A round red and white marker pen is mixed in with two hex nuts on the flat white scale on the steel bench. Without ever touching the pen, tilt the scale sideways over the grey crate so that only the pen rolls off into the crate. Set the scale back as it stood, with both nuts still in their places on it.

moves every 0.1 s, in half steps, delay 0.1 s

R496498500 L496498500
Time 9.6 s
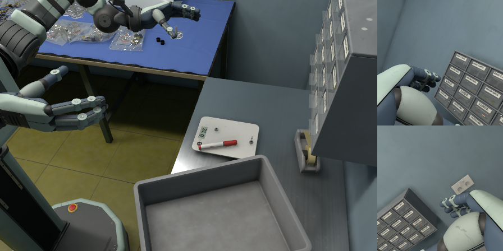C547 R455576344568507573572513432081t513490603i518589604m503590605r489590602e364569274 L494597429581520444441517421081t513510603i518411604m503411605r489410602e416585492

R496502500 L496502500
R498510500e502514500 L496510500e502512498
R498524500e502526500 L498524498e502524498
R498536500e502538500 L498534498e502536498
R498544500e502544500 L498544500e502544500
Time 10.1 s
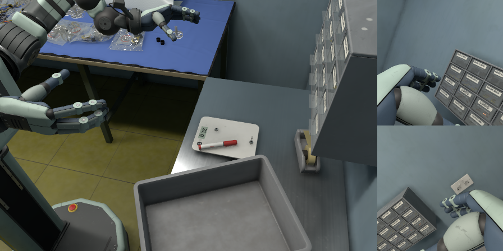C547 R455579344568507573572513432081t513490603i518589604m503590605r489590602e364571274 L494600429580521444441517421081t513510603i518411604m503411605r489410602e416587492

R496554500e504550498 L496554500e502550500
R496552500e502548498 L496552500e502548500
R496546500e502546500 L498544500e502546500
R498540500e502544500 L498540500e500544500
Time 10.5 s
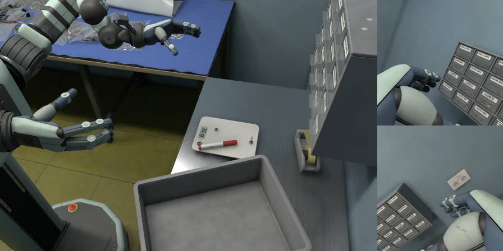C547 R455589344568507573572513432081t513490603i518589604m503590605r489590602e364581274 L494610429580521444441517421081t513510603i518411604m503411605r489410602e416597492

R498540500e502544500 L496540500e502542498
R498542500e502544500 L496540498e502542498
R496544500e500544500 L498542498e502542498
R496542500e500544500 L498542500e500544500
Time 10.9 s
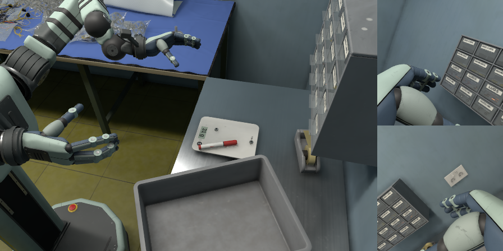C547 R455598344568507573572513432081t513490603i518589604m503590605r489590602e364590274 L494620429580521444441517421081t513510603i518411604m503411605r489410602e416606492

R498540500e502544500 L496540500e500544500
R498542500e502546498 L496542500e502544500
R498544500e502546498 L498544500e502544498
R496542498e500544500 L498540500e502542498
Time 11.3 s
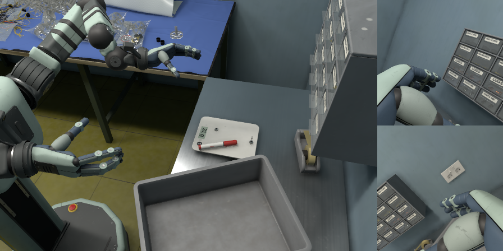C547 R455608344568507573572513432081t513490603i518589604m503590605r489590602e364599274 L494629429580520444441517421081t513510603i518411604m503411605r489410602e416615492

R496540498e500542500 L496538498e502542498
R496540500e502542500 L496538498e502540498
R498536500e502542500 L498534500e500538498
R498526500e500536502 L498524500e498534498
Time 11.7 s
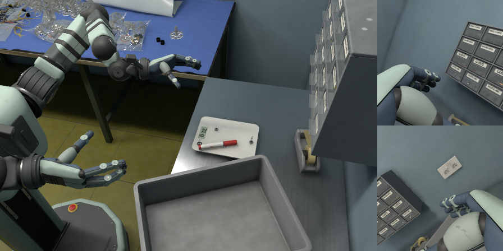C547 R455617344568507573572513432081t513490603i518589604m503590605r489590602e364608274 L494638429580521444441517421081t513510603i518411604m503411605r489410602e416624492

R498512500e498522502 L496514500e500520498
L496504500
hold
hold
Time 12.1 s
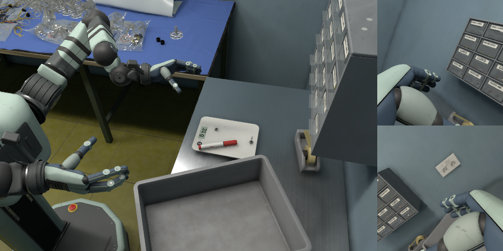C547 R455620344568507573572513432081t513490603i518589604m503590605r489590602e364613274 L494641429580520444441517421081t513510603i518411604m503411605r489410602e416629492

hold
L500504498504502502500
L502508500510506502500
L506514502520512507500
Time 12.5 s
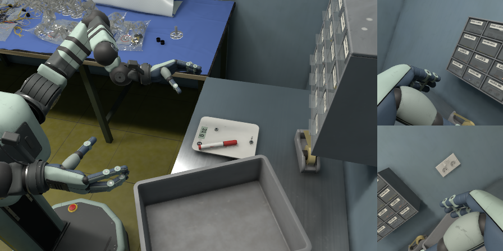C547 R455620344568507573572513432081t513490603i518589604m503590605r489590602e364613274 L494642428580522444440518422081t513510603i518411604m503411605r489410602e416629492

L512522502528518509500
L516528500538524511500
L518532501544528513500
L518534501546530513500
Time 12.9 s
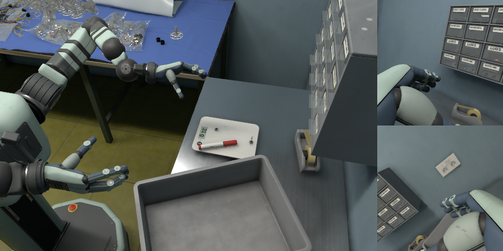C547 R455620344568507573572513432081t513490603i518589604m503590605r489590602e364613274 L497648429569541441429529436081t513510603i518411604m503411605r489410602e412638498

L518536499546530513500
L518536499546530513500
L520536497548530513500
L520536497548528513500
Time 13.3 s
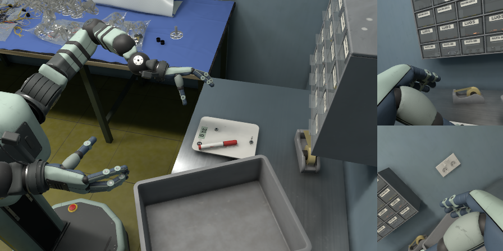C547 R455620344568507573572513432081t513490603i518589604m503590605r489590602e364613274 L501656429552566445414538465081t513510603i518411604m503410605r489410602e411641499

L520536497548528515500
L518536497546528515500
L518538497546528513500
R496498500 L520538497546528513500
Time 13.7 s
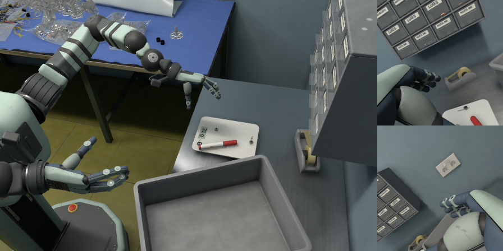C547 R455620344568507573572513432081t513490603i518589604m503590605r489590602e364613274 L505665429534586462406535496081t513510603i518411604m503410605r489410602e415635495

L520536495546528513500
L516532494540526513500
L512526496534520509500
L508520498524514507500
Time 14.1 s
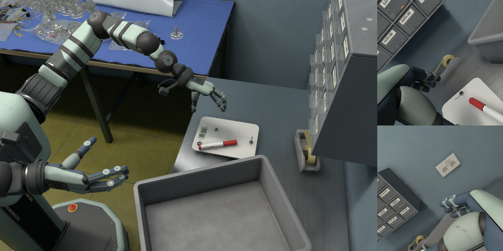C547 R455620344568507573572513432081t513490603i518589604m503590605r489590602e364613274 L509673429520597486406523524081t513510603i518411604m503410605r489410602e422627486

L504510498516510504500
L500504500
hold
hold
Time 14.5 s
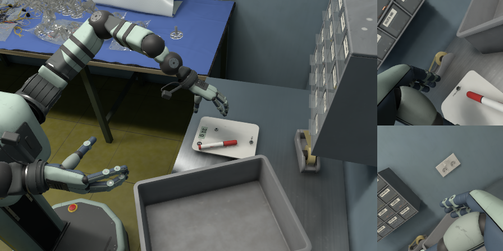C547 R455620344568507573572513432081t513490603i518589604m503590605r489590602e364613274 L510675429516598494407517532081t513510603i518411604m503410605r489410602e425625481

hold
hold
hold
L496498498
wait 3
Lt504498501i500498499
Lt528480501i501489495m500493499r500498499
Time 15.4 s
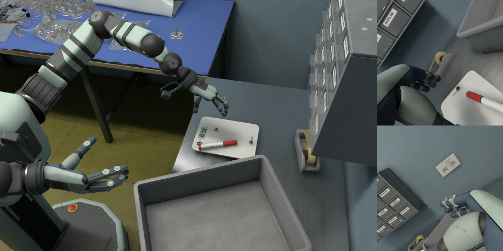C547 R455620344568507573572513432081t513490603i518589604m503590605r489590602e364613274 L510675428517598494407518531081t513510603i518411604m503410605r489410602e425625481

Lt548454491i503481490m500482495r499490496
Lt545432474i504472480m500473490r497480490
Lt515424461m500474487r497477487
Lt489442466m500481488r497479485
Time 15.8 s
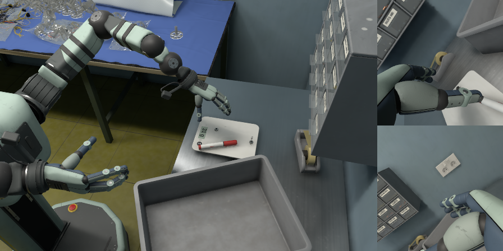C547 R455620344568507573572513432081t513490603i518589604m503590605r489590602e364613274 L510675428517598494407518531065t560472596i520394595m503393601r488400598e425625481

Lt480468481m500490492r498488489
Lt489489494i501498497
Lt496498500i500512507m501507504r500502501
Lt501502502i498532509m501527512r501517510
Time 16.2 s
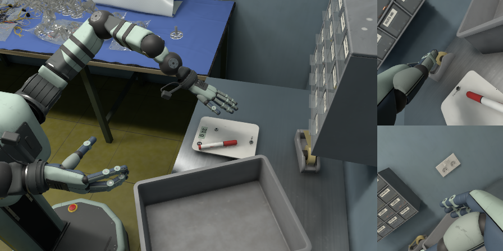C547 R455620344568507573572513432081t513490603i518589604m503590605r489590602e364613274 L510675428517598494407518531023t550415563i522384587m503375589r485380584e425625481

Lt501503503i498542503m501543507r503536512
Lt504504503i498533495m500542499r503544504
Lt504503501m500527495r502535496
Lr501519494
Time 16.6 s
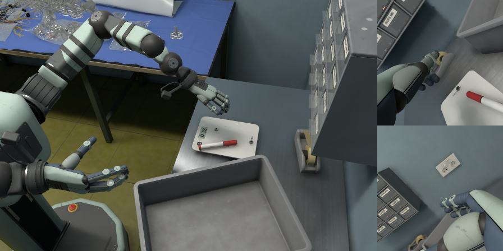C547 R455620344568507573572513432081t513490603i518589604m503590605r489590602e364613274 L510675428517598494407518531000t552418566i520425593m504416598r488414595e425625481

Lt501501500i500503498m500505498r500508496
Li500502498
L502500500
L510508498
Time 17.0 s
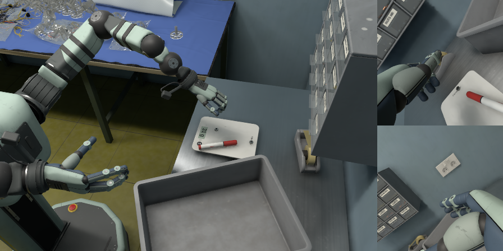C547 R455620344568507573572513432081t513490603i518589604m503590605r489590602e364613274 L510675428517598494407518531000t554419567i519432589m504429594r489434589e425625481

L524520495e523512483
L542534491e535516471
L558546488502500500500e543518457
L570554486e552524446
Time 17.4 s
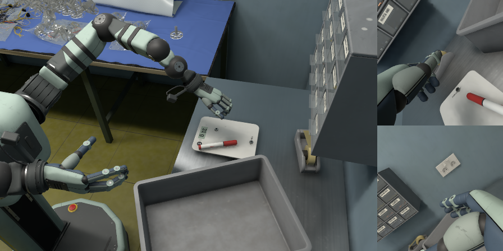C547 R455620344568507573572513432081t513490603i518589604m503590605r489590602e364613274 L515679427516598494407517531000t554420567i519432588m504429594r489434588e429627478

L576558486
L578560486
L576560486
L576560486
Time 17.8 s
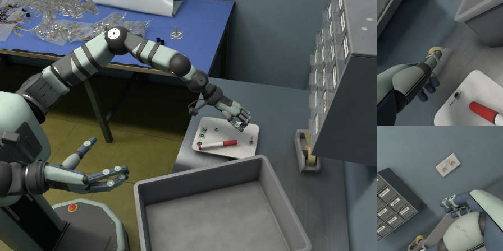C547 R455620344568507573572513432081t513490603i518589604m503590605r489590602e364613274 L531692425516599495406516531000t554420567i519432588m504429594r489434588e440633466

L568558486
L556556488
L536552493
L518548497
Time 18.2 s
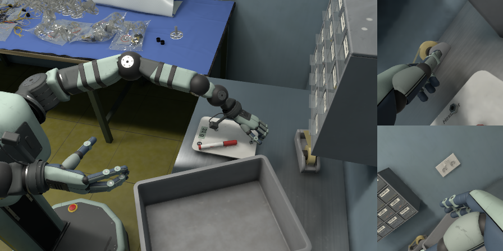C547 R455620344568507573572513432081t513490603i518589604m503590605r489590602e364613274 L546704422515599495406516531000t554420567i519432588m504429594r489434588e449646448

L504540500500500498500
L494534502
L482526505
L474516509
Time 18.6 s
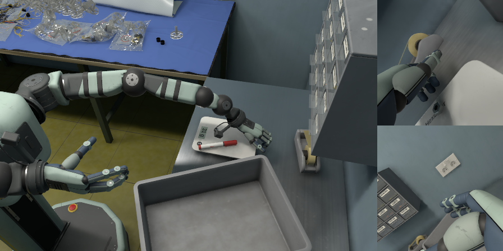C547 R455620344568507573572513432081t513490603i518589604m503590605r489590602e364613274 L549714422516599495407517531000t554420567i519432588m504429594r489434588e450654443

L464506513
L452500515
L441498518e476472571
L435498520i500502500m500501500e472478571
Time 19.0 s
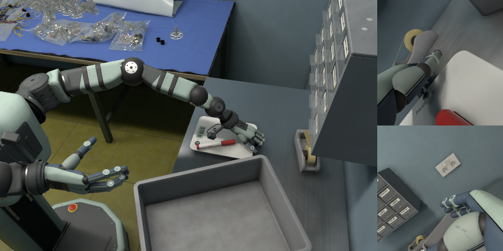C547 R455620344568507573572513432081t513490603i518589604m503590605r489590602e364613274 L542716423517598495407518531000t554420567i519431588m504429593r489433589e448649454

L435496520r501502500e472480563
L441496516i500503499r501503500e474484551
L456496513e481494537
L470496509e487498524
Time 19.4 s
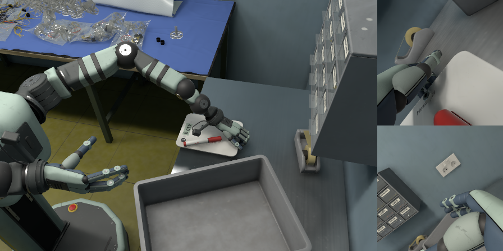C547 R455620344568507573572513432081t513490603i518589604m503590605r489590602e364613274 L530716427517598495407517531000t554420567i519431588m504430593r489433589e442645468

L482496505
Li501502500
Lr499502499
hold
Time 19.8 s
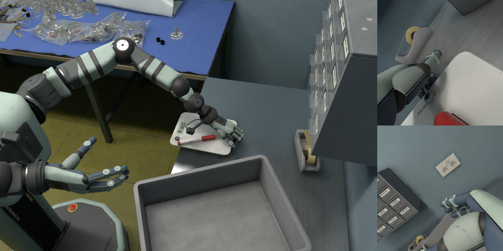C547 R455620344568507573572513432081t513490603i518589604m503590605r489590602e364613274 L526716429516599495407517531000t554420567i519433588m504430593r489434589e440644472

hold
L500496498
L504496498i499501500
L510494496
